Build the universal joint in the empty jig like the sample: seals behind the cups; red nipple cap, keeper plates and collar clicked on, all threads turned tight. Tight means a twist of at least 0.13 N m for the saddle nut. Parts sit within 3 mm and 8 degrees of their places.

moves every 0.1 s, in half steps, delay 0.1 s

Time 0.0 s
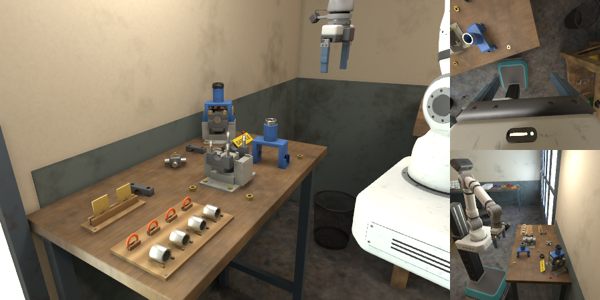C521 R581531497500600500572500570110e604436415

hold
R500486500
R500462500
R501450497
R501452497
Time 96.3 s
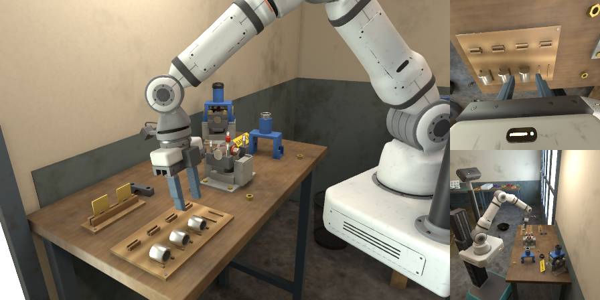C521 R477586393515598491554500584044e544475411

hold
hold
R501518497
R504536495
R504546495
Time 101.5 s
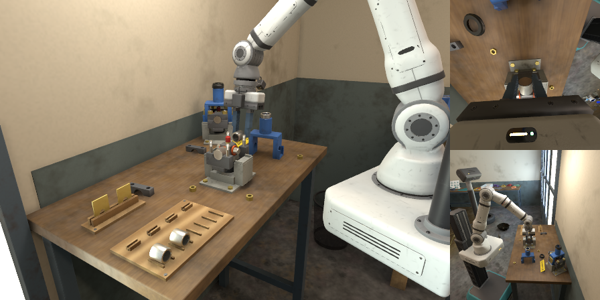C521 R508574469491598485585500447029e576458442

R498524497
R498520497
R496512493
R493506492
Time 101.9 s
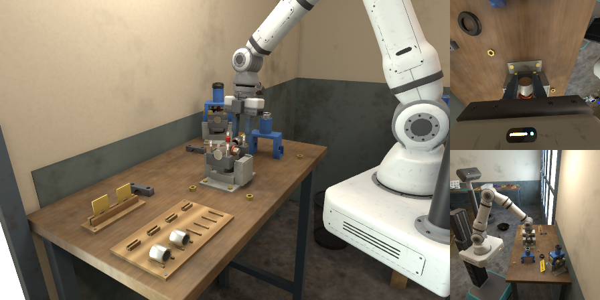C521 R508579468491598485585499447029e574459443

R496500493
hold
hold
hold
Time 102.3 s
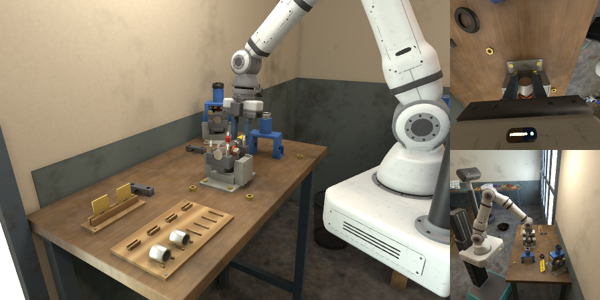C521 R507580467491598485585500447029e573459443

R500500500500502500510
R500500500500502500507
R500500500500500500500
hold
hold
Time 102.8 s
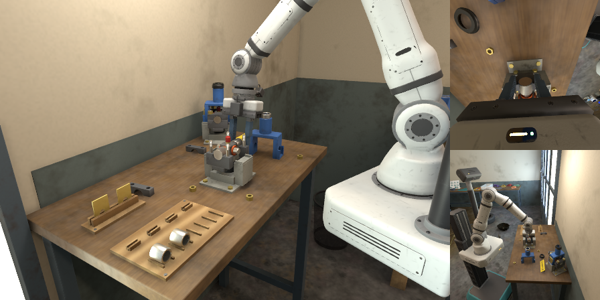C521 R507580467491598485584500446036e573459443

hold
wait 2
R506496510
R512494521500500500472
R512494516
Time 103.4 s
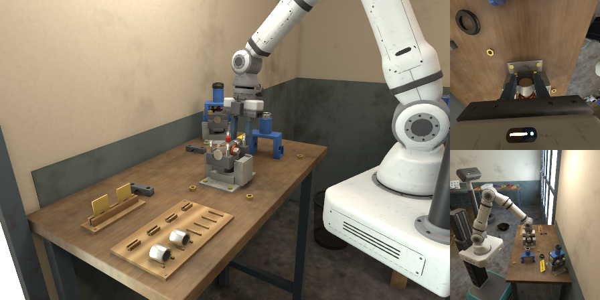C521 R508579468491598485584500446036e574459443

hold
hold
hold
hold
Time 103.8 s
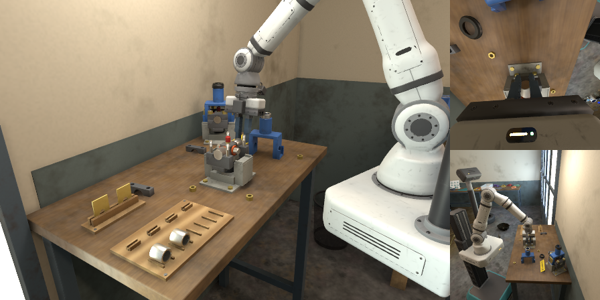C521 R509579469491598485584500446012e575459444

hold
hold
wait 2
R493498492
R488498484
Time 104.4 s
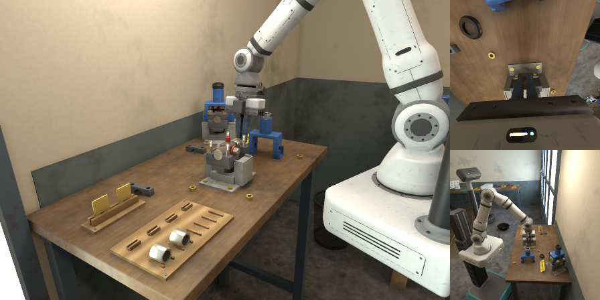C521 R509579469491598485584500446005e574459443

R490498483
R492500486
R494504490
R495506491
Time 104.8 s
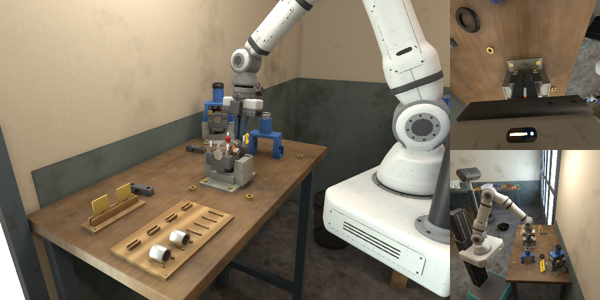C521 R507579466491598485584500446005e574459442

R496504493
hold
hold
hold
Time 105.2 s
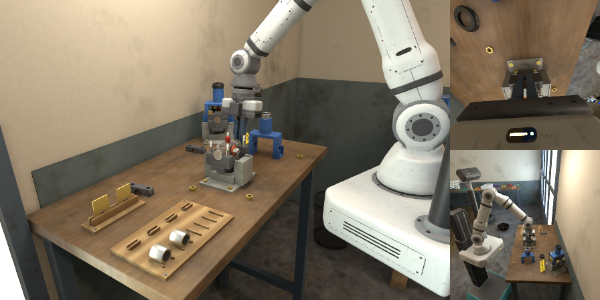C521 R507580466491599486584500446005e573459442

hold
R506490510
R516474523
R516448523
R504428511500500500540
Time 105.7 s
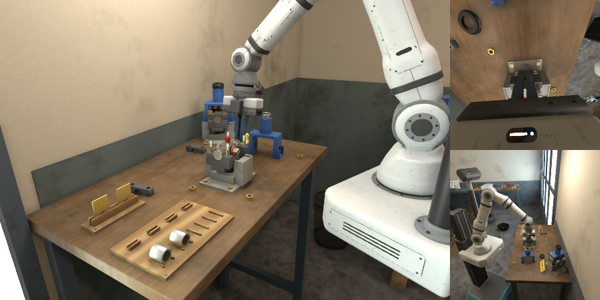C521 R509576469491598485584500446005e577458442

R470432487502498499540
R435448468505496497540
R407474454507496496540
R394492448507496496540
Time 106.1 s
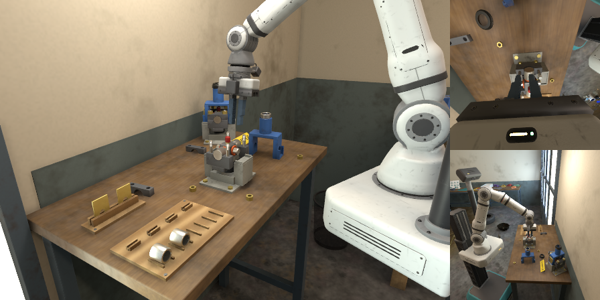C521 R499563465492599488585500448025e575458438

R391500447505494497540
R391500447505494497540
R391500447505494497540
R391500447506494499536
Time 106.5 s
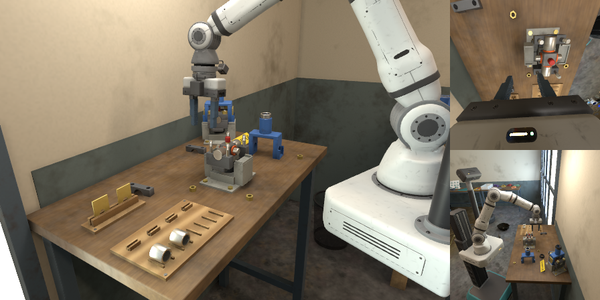C521 R476563454496600492587499451061e557466436

R391502447506494499500
R393502446508494498500
R394512448508494498500
R401524453508494498500
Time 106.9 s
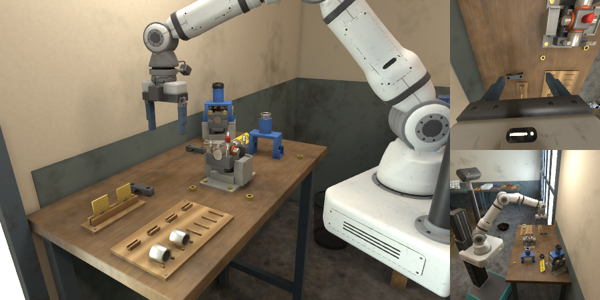C521 R455563444499600496589500455092e544476433

R427546466
R455566478
R478578490
R491580496
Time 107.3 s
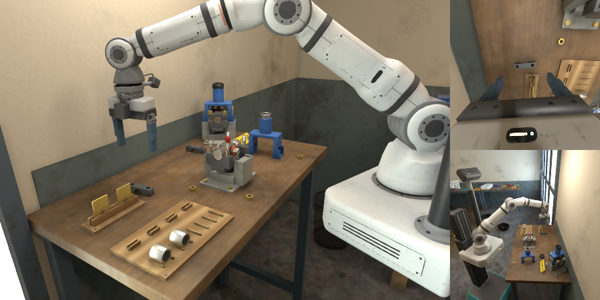C521 R439573436500600500590500457092e529492429

R497570499
R500554500
R503530501
hold
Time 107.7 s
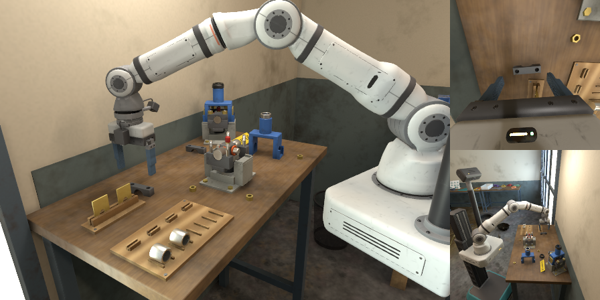C521 R438588435500600500590500457092e525497429

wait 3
R500500500
hold
hold
R503518498
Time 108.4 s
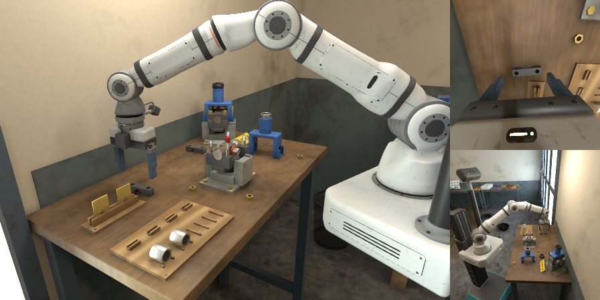C521 R438589435500600500590500457092e525498429

R505536497
R503546498
R502544499
R502534499
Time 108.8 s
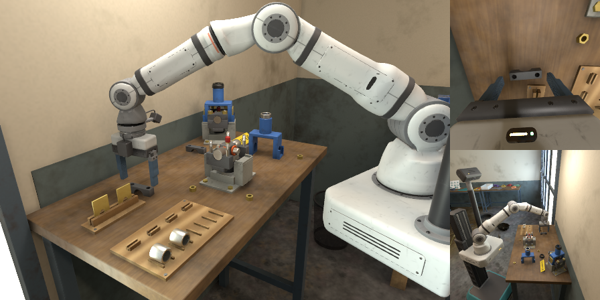C521 R439597435500600500590500457092e523500429

R502524499
hold
R500502500
R500498500500498500460
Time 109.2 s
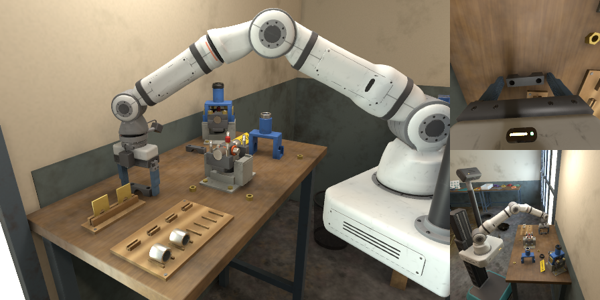C521 R439601435500600500590500457092e523502429

R500500500500498500460
R500500500500500500460
R500500500500500500460
R500498500500500500490
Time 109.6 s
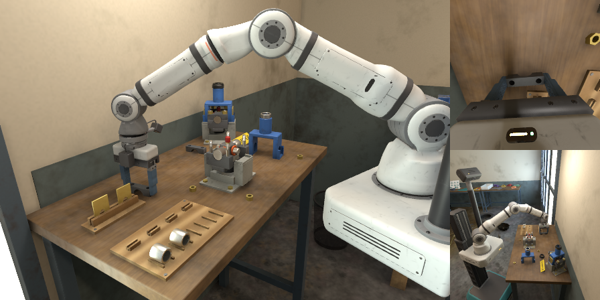C521 R439601435500600500591500458076e523502429

R500498500500500500490
R500498500500500500490
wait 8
R502474499
R506448499
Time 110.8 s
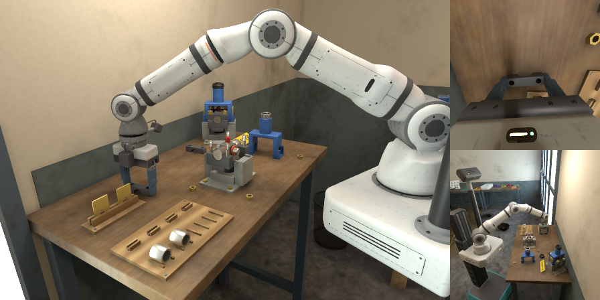C521 R439601435500600500591500458075e523502429

R531430505500502500500
R562428511500506500500
R585430516500506500500
R597436516500506500500
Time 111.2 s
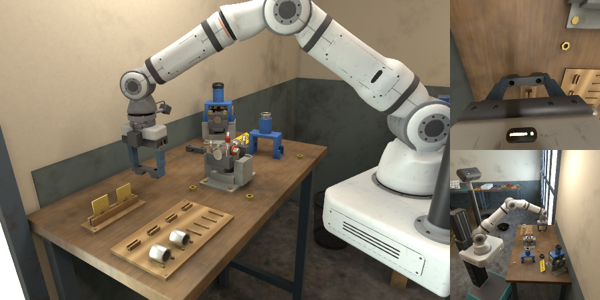C521 R448586436499600500590500455075e530490429

R602440517501508497500
R605440518501508497500
R602440517499506498500
R602442517499506498500
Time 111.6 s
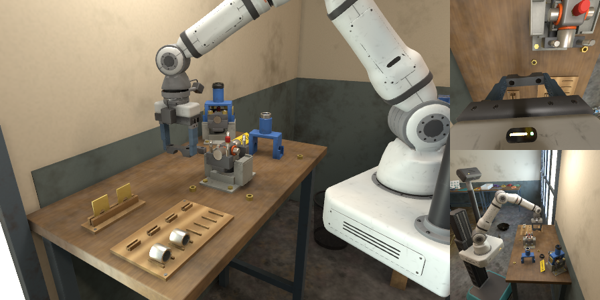C521 R472572440499600500587500451075e554468430

R600444518499508498500
R594450515500508500500
R566482511
R533514506
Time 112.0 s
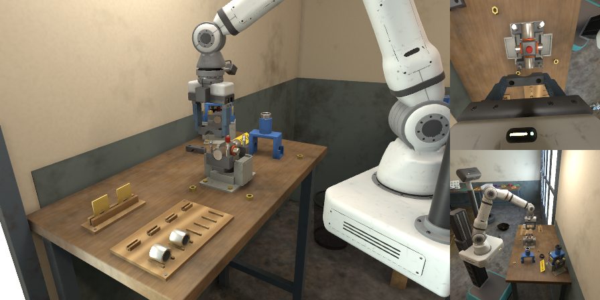C521 R490562443499600499584501446075e569459430

R508520502
hold
hold
R500498500
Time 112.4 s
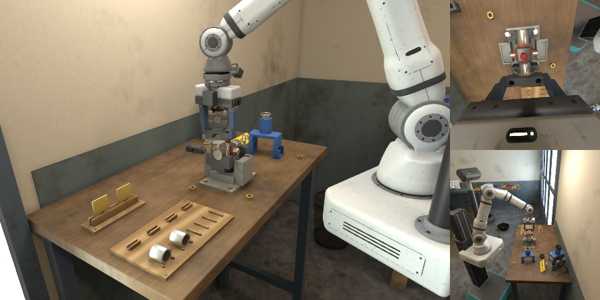C521 R493565444500600500584500446075e571458430

hold
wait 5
R500500500
R500506500
R500510500500502500500
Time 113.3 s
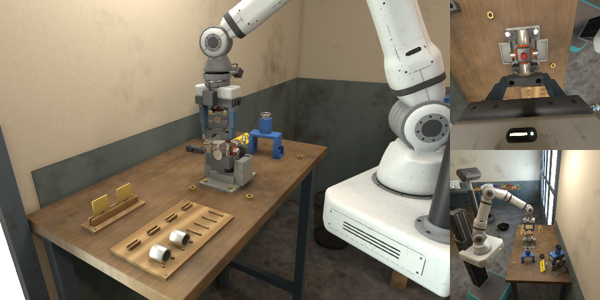C521 R492566444500600500584500446075e571458430

R500510500
R500508500
R500508500
R500510500
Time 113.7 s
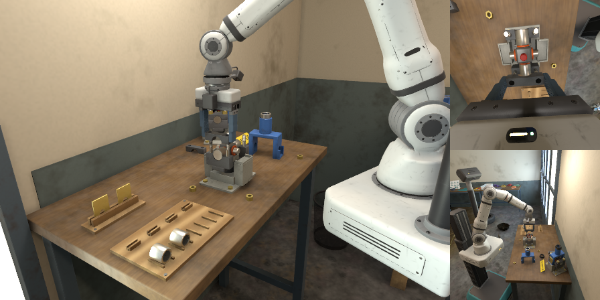C521 R492568444500600500584500446075e570459430

R500510500
R500510500
R500508500
R500508500
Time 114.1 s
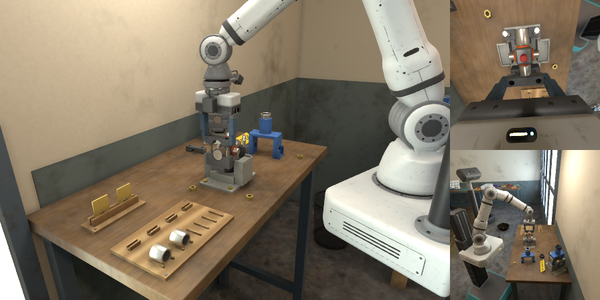C521 R492570444500600500584500446075e569459430

R500510500
R500510500
R500508500
R500508500
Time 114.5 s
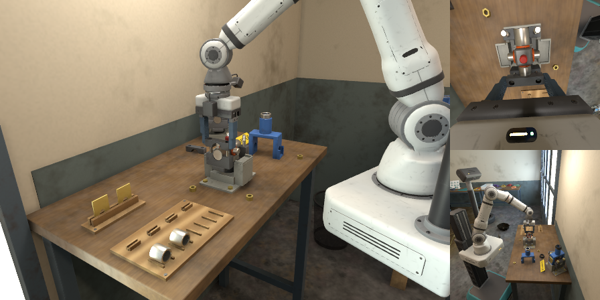C521 R492572444500600500584500446075e568460431

R500510500
R500510500
R500510500
R500510500
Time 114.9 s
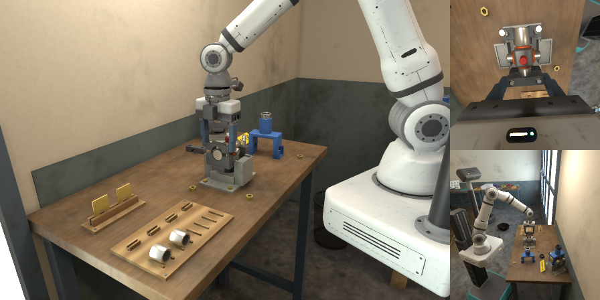C521 R492575444500600500584500446075e566460431

R500508500
R500506500498500501500
hold
hold
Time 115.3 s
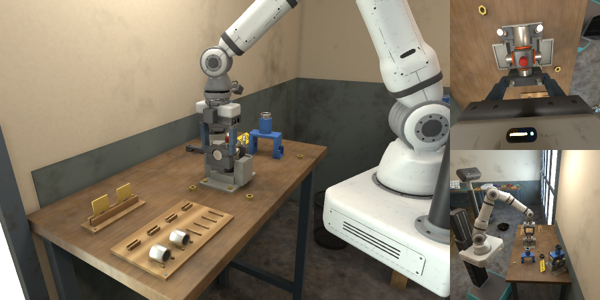C521 R492577444499600499584500446075e565461431

hold
hold
R500500500500500500511
hold
hold
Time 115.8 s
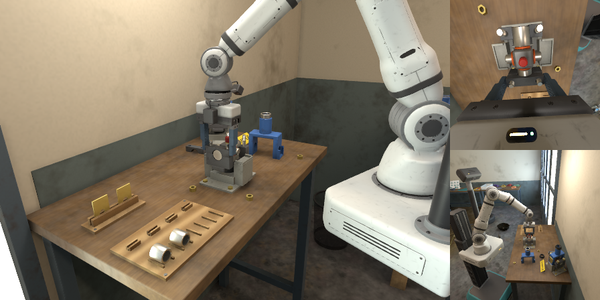C521 R492577444499600499584500446081e565461431

hold
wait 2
R500474500
R499448503500500500506
R496436516500498500500
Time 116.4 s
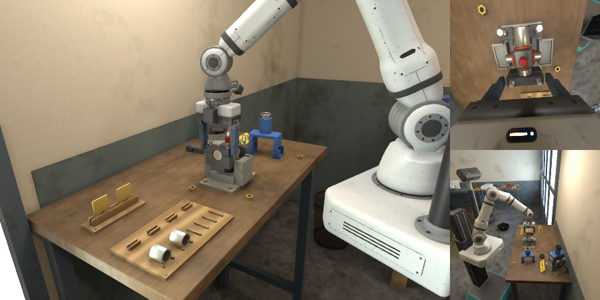C521 R492575444499600499584500446086e566460431

R488444539
R473470573502496499500
R462498603502494499500
R458510616
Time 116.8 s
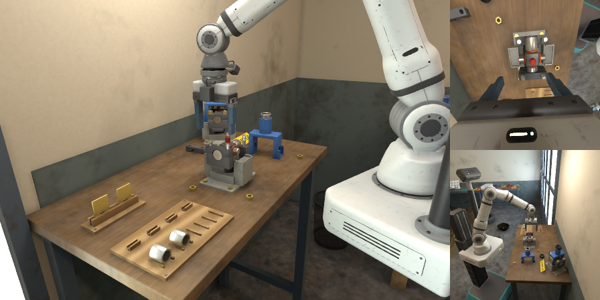C521 R489564452499600499585500447092e568460433

R458510619500496500500
R459508618500494500500
R459510618502494499500
R459510618503494501500
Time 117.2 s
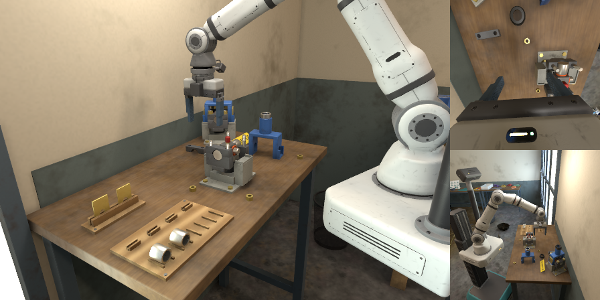C521 R480566478500600499587499451092e558468445

R459514613503494501500
R462528603501494502500
R468548585500496500500
R479566556
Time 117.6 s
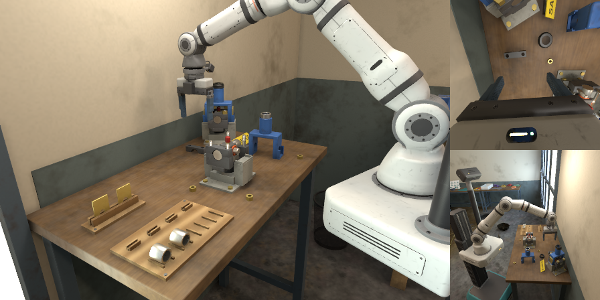C521 R472570502500600499589500455092e548480459

R489576529503498501500
R496570509
R500554500
R499530498
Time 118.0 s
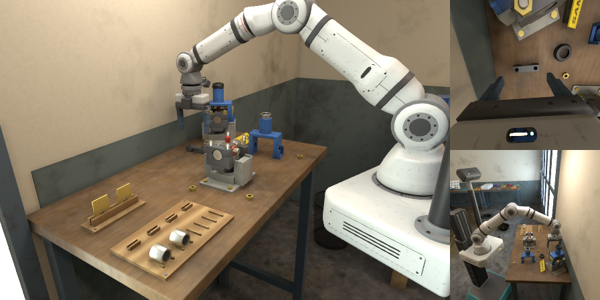C521 R469585510500600500590500456092e542490465

hold
R502500499
hold
hold
